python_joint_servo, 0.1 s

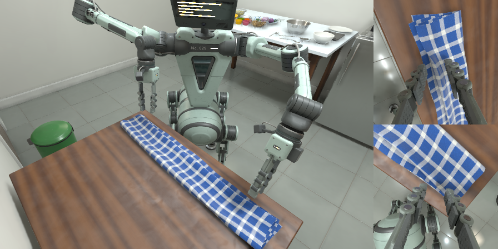R joints -31 123 44 129 -75 74 -100, 445 -239 838, 22 -3 -98, -35 -94 -5, 34. L joints 103 18 -108 41 -59 66 -117, 813 118 830, 32 -33 -89, 62 -64 46, 34. Torso joints 207. Camera 1164 -86 1339, -77 1 -63, -1 100 2
right.servo_j([-0.536, 2.139, 0.773, 2.253, -1.309, 1.300, -1.738])
right.gripper.move(0.034)
left.servo_j([1.802, 0.307, -1.887, 0.707, -1.033, 1.150, -2.050])
left.gripper.move(0.034)
torso.move(0.207)

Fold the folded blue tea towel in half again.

right.servo_j([-0.551, 2.176, 0.782, 2.250, -1.316, 1.310, -1.862])
left.servo_j([1.802, 0.305, -1.888, 0.705, -1.033, 1.154, -2.050])
left.gripper.move(0.035)
